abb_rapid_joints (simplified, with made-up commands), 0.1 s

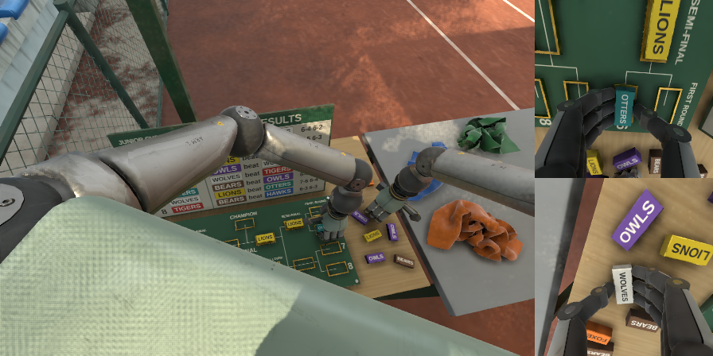R joints 74 31 -117 73 -52 -3 -15, 542 -244 22, 0 1 -100, -86 51 1, 24, tips 0 -21 145, 23 20 147, 0 20 147, -23 20 147. L joints 65 -4 -106 72 -69 -20 16, 414 -80 34, 0 0 -100, 86 50 0, 24, tips 0 21 144, 23 -21 146, 0 -20 147, -23 -20 147. Torso joints 929. Base. Head 20 60. Camera 118 21 798, 46 17 -87, 34 -94 0
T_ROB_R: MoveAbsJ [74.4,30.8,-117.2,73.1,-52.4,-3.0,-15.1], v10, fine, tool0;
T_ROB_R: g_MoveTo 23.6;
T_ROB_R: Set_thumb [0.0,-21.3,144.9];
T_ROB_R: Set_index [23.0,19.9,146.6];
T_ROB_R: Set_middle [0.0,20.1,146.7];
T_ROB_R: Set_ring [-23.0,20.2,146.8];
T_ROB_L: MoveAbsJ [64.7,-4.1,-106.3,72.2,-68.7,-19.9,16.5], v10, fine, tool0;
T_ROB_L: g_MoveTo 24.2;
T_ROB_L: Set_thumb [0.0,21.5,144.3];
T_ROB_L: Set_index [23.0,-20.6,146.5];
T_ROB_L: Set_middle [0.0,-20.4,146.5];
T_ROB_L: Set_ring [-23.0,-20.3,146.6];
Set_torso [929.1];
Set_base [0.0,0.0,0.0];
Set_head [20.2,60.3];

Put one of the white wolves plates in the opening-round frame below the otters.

T_ROB_R: MoveAbsJ [74.4,30.7,-117.2,72.9,-52.4,-2.9,-15.2], v10, fine, tool0;
T_ROB_R: g_MoveTo 7.8;
T_ROB_R: Set_thumb [0.0,-9.8,140.4];
T_ROB_R: Set_index [23.0,13.9,144.6];
T_ROB_R: Set_middle [0.0,15.1,144.7];
T_ROB_R: Set_ring [-23.0,14.7,144.8];
T_ROB_L: g_MoveTo 29.5;
T_ROB_L: Set_thumb [0.0,25.5,144.3];
T_ROB_L: Set_index [23.0,-25.1,146.5];
T_ROB_L: Set_middle [0.0,-24.9,146.5];
T_ROB_L: Set_ring [-23.0,-24.8,146.6];
Set_base [0.0,-0.1,0.0];
Set_head [20.0,60.2];
